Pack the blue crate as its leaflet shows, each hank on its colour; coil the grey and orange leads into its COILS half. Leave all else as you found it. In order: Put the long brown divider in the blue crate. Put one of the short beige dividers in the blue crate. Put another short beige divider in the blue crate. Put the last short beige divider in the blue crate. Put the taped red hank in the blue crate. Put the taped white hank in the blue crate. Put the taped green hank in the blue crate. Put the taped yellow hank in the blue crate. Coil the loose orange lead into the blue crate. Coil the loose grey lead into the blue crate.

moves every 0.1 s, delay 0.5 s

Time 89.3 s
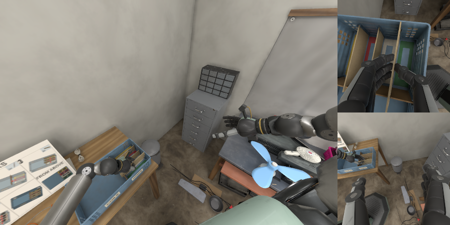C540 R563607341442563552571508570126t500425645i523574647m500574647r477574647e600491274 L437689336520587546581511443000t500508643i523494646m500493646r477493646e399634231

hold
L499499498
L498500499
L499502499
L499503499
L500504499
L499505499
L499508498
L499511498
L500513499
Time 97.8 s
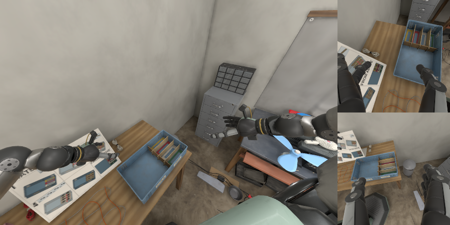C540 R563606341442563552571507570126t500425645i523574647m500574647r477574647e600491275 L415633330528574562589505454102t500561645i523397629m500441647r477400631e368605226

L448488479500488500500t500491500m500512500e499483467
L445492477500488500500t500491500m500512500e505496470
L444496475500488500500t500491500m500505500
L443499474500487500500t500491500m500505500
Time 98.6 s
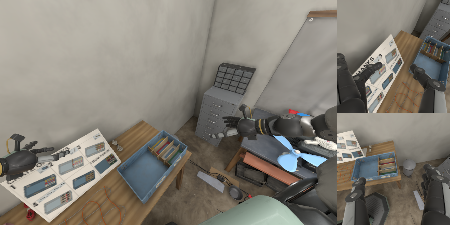C540 R563607341442563552571508570126t500425645i523574647m500574647r477574647e600491275 L372614315515564575598500481060t500546645i523397629m500467647r477400631e361589192

L453514478499488501500t500499500i500501500m500501500r500498498
L458521480499487500500t500497500m500499500
L463525482500488501500t500497500i500499499r500496496e509511493
L467533482500492502500i500496496e511512492
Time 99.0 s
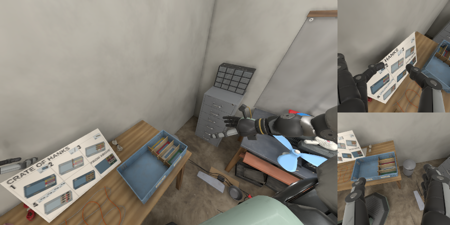C540 R563607341442563552571507570126t500425645i523574647m500574647r477574647e600491275 L347614305501564577600499499047t500536645i523397629m500471647r477400631e366595184

L472538484499495503500i500496496e511513494
L478545486499496504500i500496497r500497498e512515496
L482550488499497504500i500498498e514517496
L487555490500497504500i500497497e516520498
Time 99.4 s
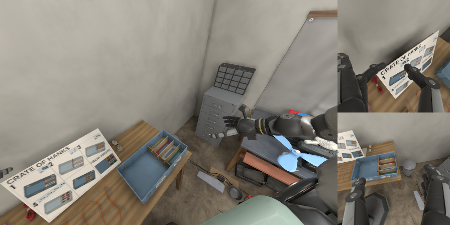C540 R563607341442563552571507570126t500425645i523574647m500574647r477574647e600491275 L326621296487564575598500517041t500532645i523401632m500474646r477400632e369599181

L491560491500497504500i500499499e517522500
L494564491499497504500e517523503
L494561493499496504500t500499500e515521507
L494564493500496504500e514521511
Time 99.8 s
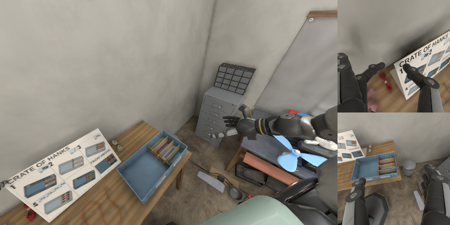C540 R563607341442563552571507570126t500425645i523574647m500574647r477574647e600491275 L314639290479564574597504524040t500530645i523399631m500472646r477399631e373604179

L492568491498496504500
L492547500
L496515501
hold
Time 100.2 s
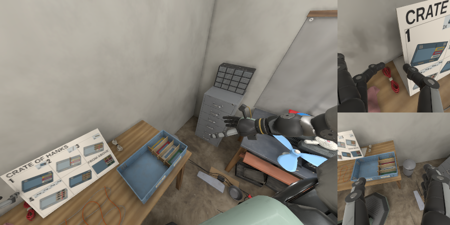C540 R563607341442563552571507570126t500425645i523574647m500574647r477574647e600491275 L309665286473563573596510528041t500531645i523397629m500472646r477398629e380612179

hold
hold
hold
hold
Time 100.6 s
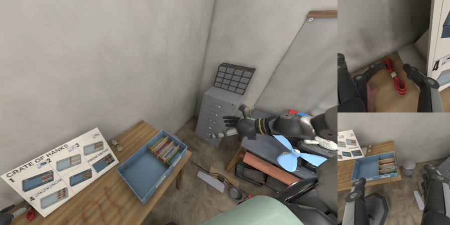C540 R563607341442563552571507570126t500425645i523574647m500574647r477574647e600491275 L307686283468562571594513531040t500530645i523397629m500472646r477398629e385620183

L500499500
hold
hold
hold
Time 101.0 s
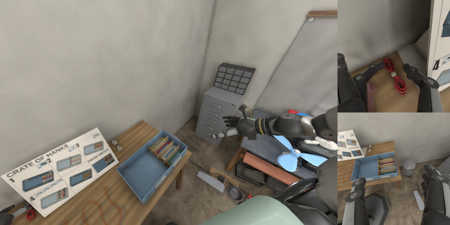C540 R563607341442563552571507570126t500425645i523574647m500574647r477574647e599491275 L307685283467562571594514531039t500530645i523397629m500472646r477398629e384620184

L500514498
L499528497500501500500
L499532497
L499528497500501500500
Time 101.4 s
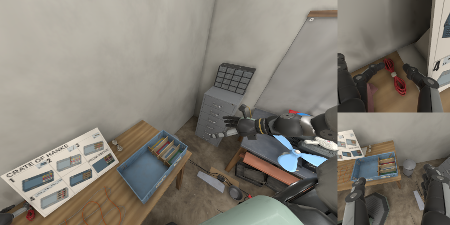C540 R563607341442563552571507570126t500425645i523574647m500574647r477574647e600491275 L307685283467562571594514531039t500530645i523397629m500472646r477398629e385620183

L500522498
L500516499
L501513499
L501511499
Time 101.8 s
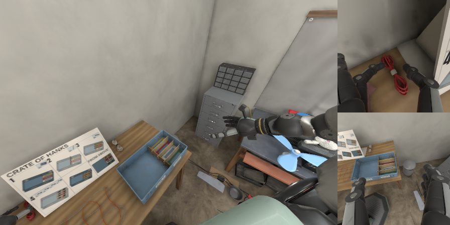C540 R563607341442563552571507570126t500425645i523574647m500574647r477574647e600491275 L306693282468562571594514531039t500530645i523397629m500472646r477398629e385621186

L502511498
L501511498498500500500t500501501
Lt500502501
hold
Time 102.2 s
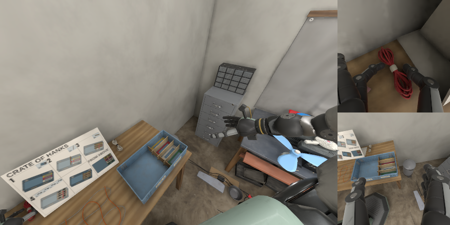C540 R563607341442563552571507570126t500425645i523574647m500574647r477574647e600491275 L306702282468562572594514530039t500529645i523397629m500472646r477398629e385623192

L500509497t500501501m500501500
L500505497t500497501m500504500
L500500497
L500499497m500504500
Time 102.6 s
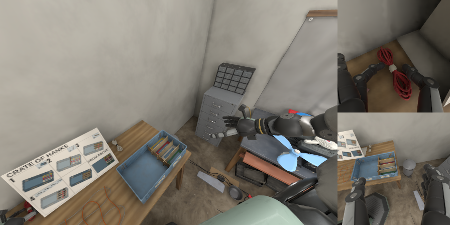C540 R563607341442563552571508570126t500425645i523574647m500574647r477574647e599491276 L305703282468561573594513530038t500528644i523397629m500472646r477398629e383624194

Lt500496500m500504500
Lt500495500m500504500
Lt500495500m500504500
Lt500495500m500504500
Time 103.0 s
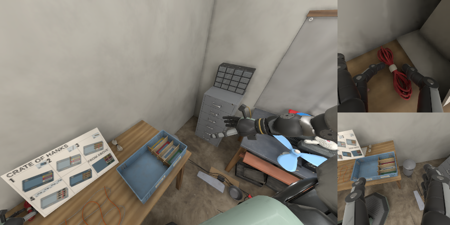C540 R563607341442563552571508570126t500425645i523574647m500574647r477574647e599491275 L306702282469562572595513530035t500527644i523397629m500474646r477398629e384623194

Lt500495500m500504500
Lt500495500m500505500
Lt500495500m500505500
Lt500495500m500505500
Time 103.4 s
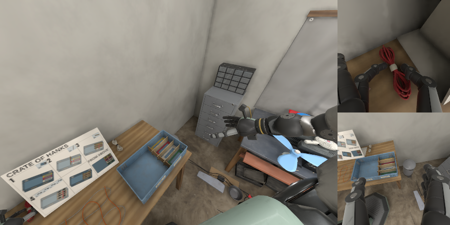C540 R563607341442563552571507570126t500425645i523574647m500574647r477574647e600491275 L306702282468562572594513530028t500524645i523397629m500478646r477398629e385623192

Lt500495500m500505500
Lt500498499m500503499
Lt500495498i500504503m500508497r500503503
L500500500t500493496i500506505m500513494r500506505
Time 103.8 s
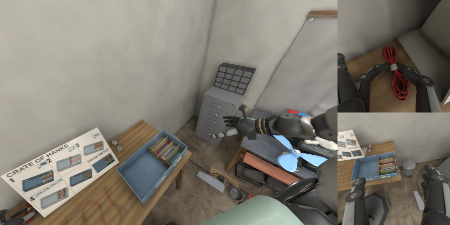C540 R563607341442563552571507570126t500425645i523574647m500574647r477574647e600491275 L306702281468562571594514530019t500519645i523397629m500483647r477398629e385623192

Lt500496498i500506505m500507497
L500499500t500495498i500506505m500507497r500506505
Lt500495499i500506505r500506505
Li500507505r500507505
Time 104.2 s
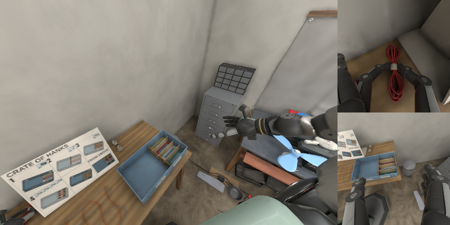C540 R563607341442563552571507570126t500425645i523574647m500574647r477574647e600491275 L306702281468563571594514530013t500516645i523398629m500486647r477398629e385623192

Li500507504r500505504
hold
Li500505503r500503502
L498489497i500507504r500501501
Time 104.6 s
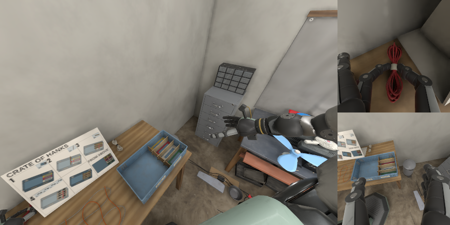C540 R563607341442563552571507570126t500425645i523574647m500574647r477574647e600491275 L306703282468563571594514530010t500515644i523405635m500487646r477404635e385624193

L494474492
L495465485
L502465479e501486468
L512470471t500495498i500502501m500509497e509487460
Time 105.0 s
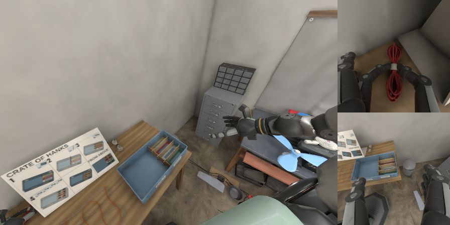C540 R563607341442563552571507570126t500425645i523574647m500574647r477574647e600491275 L306703282468563571594514530010t500515644i523413640m500487646r477409639e385623193

L523476463e519490455
L529479458t500493497i500502501m500511496e527490453
L531479456t500492497i500502501m500512495r500501500e532489454
L530480463t500491496m500514494e530489462
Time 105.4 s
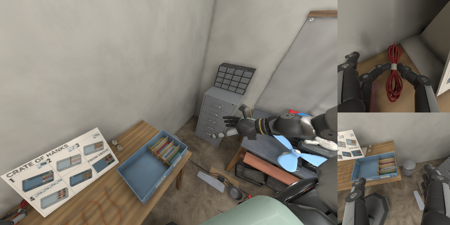C540 R563607341442563552571507570126t500425645i523574647m500574647r477574647e600491275 L304692277468563571594514530010t500515645i523419644m500487646r477410639e385621186

L528482473501500500500t500490496m500516493r500501501e528490470
L525484487502504499500t500489495i500501500m500518492r500505503e517491480
L523487502505510498500e502492491
L516491508505511498500i500501500r500502501
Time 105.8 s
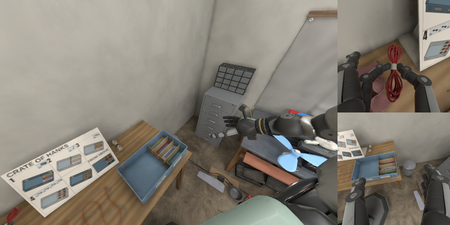C540 R563607341442563552571507570126t500425645i523574647m500574647r477574647e600491275 L314681262468563571594514530010t500515644i523420644m500487646r477410640e392616167

L506496504t500493497m500512495r500502501
Lt500494498m500510496r500502501
Lt500496499m500507497r500502501
Li500498499
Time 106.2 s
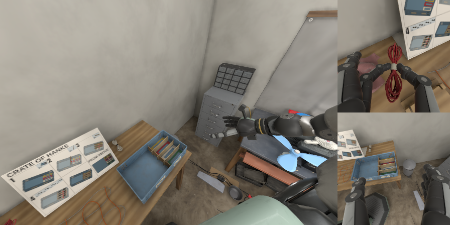C540 R563607341442563552571507570126t500425645i523574647m500574647r477574647e600491276 L326674253472561574596513526009t500514644i523422645m500488646r477414641e402611154

L501499500 B499497500
Li500498499 B498489500
B496478500
B494467500
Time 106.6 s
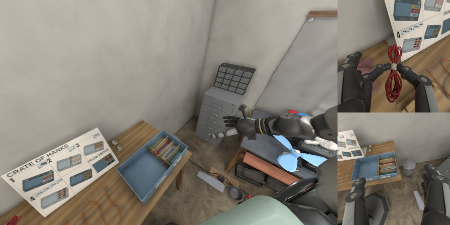C540 R563607341442563552571507570126t500425645i523574647m500574647r477574647e600491275 L329672255478560577598510519009t500515644i523423645m500488646r477417643e401609153

B492458500
B491449500
B489442500
B488439500
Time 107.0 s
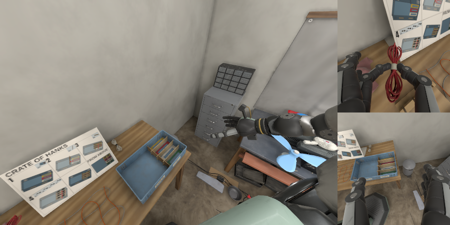C540 R564606341443563552571507570126t500425645i523574647m500574647r477574647e601491276 L330673255479560578598510519010t500515645i523421644m500487646r477417643e402609153

B488436500
B488435500
B488437500
B489440499
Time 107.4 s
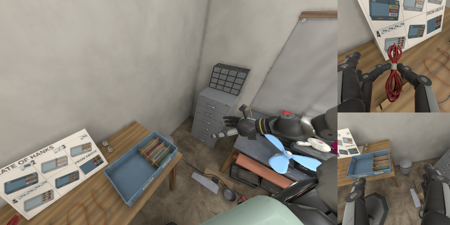C540 R564607341442563552571507570126t500425645i523574647m500574647r477574647e598491275 L330672255479559577598510519010t500515645i523421644m500487646r477417643e399609153

B490445499
B491452500
B493460501
B495469500
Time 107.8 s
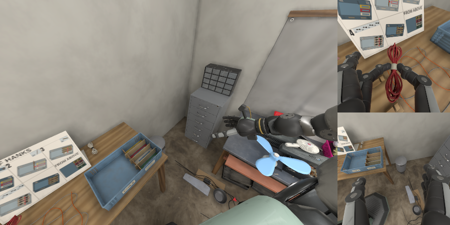C540 R563607341442563552571507570126t500425645i523574647m500574647r477574647e596491275 L329672255478559577598510519010t500515645i523421644m500487646r477417643e397609153

B496480500
B498491500
hold
hold
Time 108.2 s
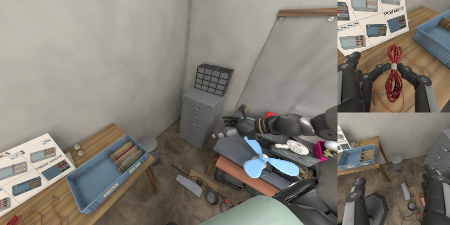C540 R563607341442563552571508570126t500425645i523574647m500574647r477574647e596491275 L328672255478559577598511519010t500515645i523421644m500487646r477417643e397609152

hold
hold
hold
hold
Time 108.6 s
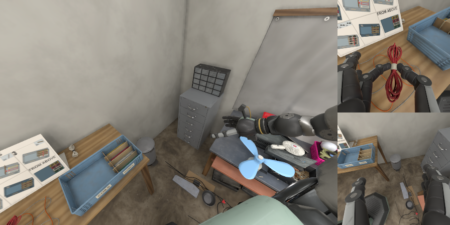C540 R562607341442563552571508570126t500425645i523574647m500574647r477574647e598491275 L328672255478559577598511519010t500515645i523421644m500487646r477417643e399609153

hold
hold
L505497519504510498500
L512494541508520495500
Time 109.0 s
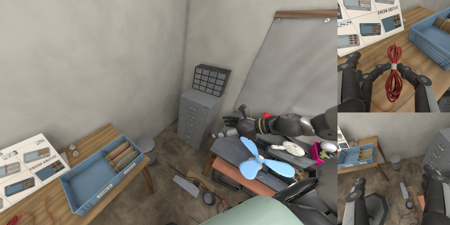C540 R563607341442563552571507570126t500425645i523574647m500574647r477574647e600491275 L329673255479559577598510519010t500515645i523421644m500487646r477417643e401609153

L514493556509523495500t500494498m500509497
L516494563509524495500t500493498m500511496r500501500
L521495562508522495500t500492497i500501501m500513495
L526495559508520496500t500491497m500515494r500502501
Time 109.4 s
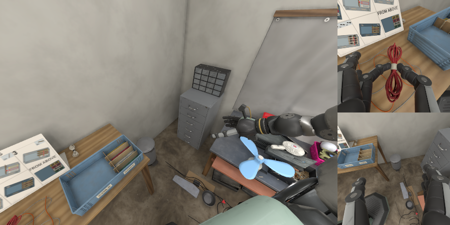C540 R563607341442563552571507570126t500425645i523574647m500574647r477574647e600491276 L329672256480559578598510517010t500515645i523421644m500487646r477417643e401609153

L529495553503517500500t500490496m500516493r500503501
L529494549496513508500t500488495m500518492
L531495545490510514500i500501500e486494526
L534495545487509516500r500501501e487494528
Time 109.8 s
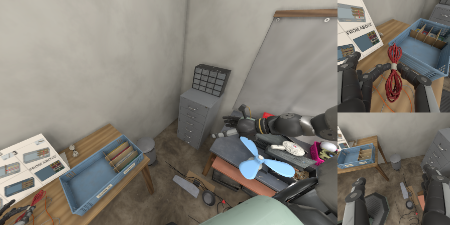C540 R563607341442563552571507570126t500425645i523574647m500574647r477574647e600491275 L337670281513548587599502484009t500515645i523421644m500487646r477418644e384609168

L535494545487508517500
L538495546487508518500
L541496547487508518500
L544496548487508518500
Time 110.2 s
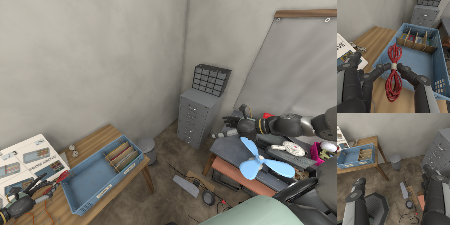C540 R563607341442563552571507570126t500425645i523574647m500574647r477574647e600491275 L350669303531549581592506461008t500514644i523421645m500488646r477421645e373609187

L545496548486508517500
L545496548487508517500
L546495549487508518500
L547496548487508518500
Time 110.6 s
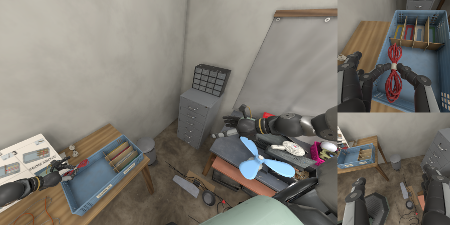C540 R563607341442563552571507570126t500425645i523574647m500574647r477574647e600491275 L365668323525571566583520448008t500514644i523422645m500488646r477422645e369608202

L548495550487509518500
L547497549487508517500
L537496538490506514500
L518497515495503507500
